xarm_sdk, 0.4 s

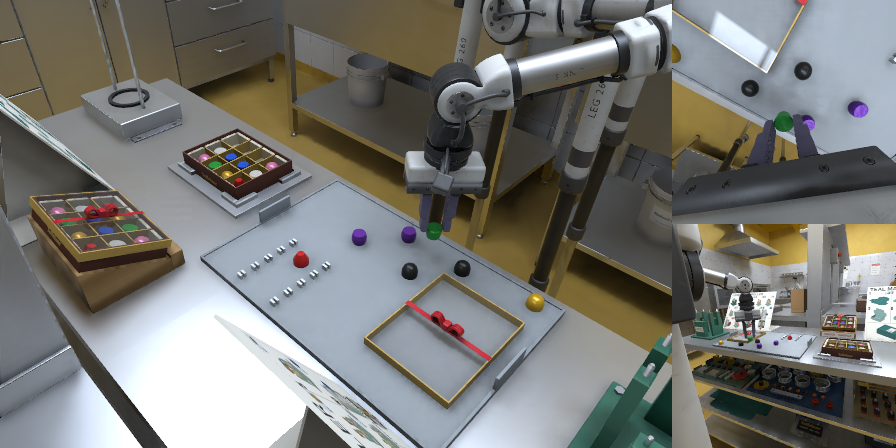R 607 88 68, 0 0 -100, 66 -75 0, 25. Camera 1209 397 604, -59 -50 -63, -66 75 1
arm.set_servo_cartesian([606.6, 88.2, 68.2, 179.9, -0.1, 41.4])
arm.set_gripper_position(197)

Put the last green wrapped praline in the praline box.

arm.set_servo_cartesian([610.5, 4.0, 94.3, 180.0, 0.0, 41.4])
arm.set_gripper_position(178)
